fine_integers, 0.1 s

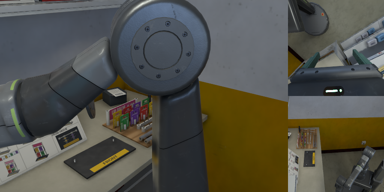R 246 408 309, 0 0 -100, 0 100 0, 110. Base. Camera -190 228 708, 85 -36 -38, -39 -92 1
24610,40841,30935,-25,31403,-24,11000,0,0,0

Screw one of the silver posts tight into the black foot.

24671,40872,30910,-26,31415,-5,11000,2691,-4337,417
